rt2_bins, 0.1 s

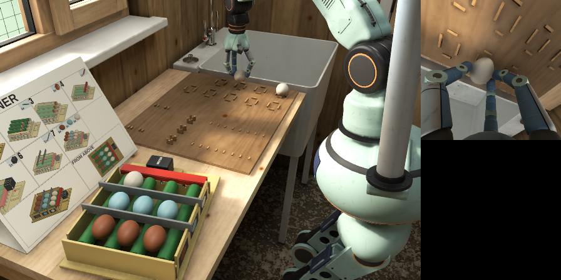R 456 -327 68, 0 0 -100, 100 -1 0, 30, tips 0 -46 147, 9 6 147, -11 6 148. Base. Camera -12 955 650, 34 -77 -55, -91 -41 0

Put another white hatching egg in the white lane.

0 128 134 129 128 128 128 227 128 128 128 128 128 128 128 128 128 128 128 128
